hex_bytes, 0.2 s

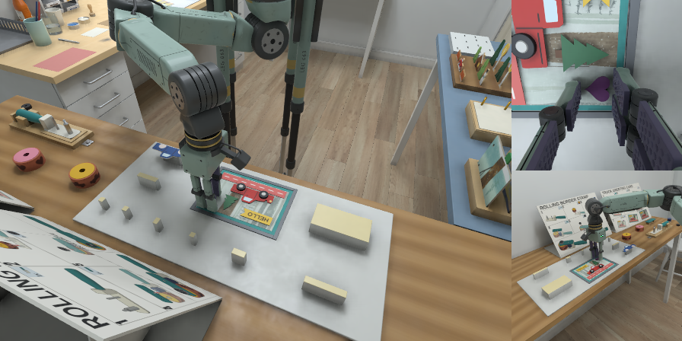R -86 470 411, 0 100 0, -39 0 -92, 29. Base. Camera 496, 1 69 72, 100 -2 0

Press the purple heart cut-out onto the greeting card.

8048097D1800800800EC5800800800
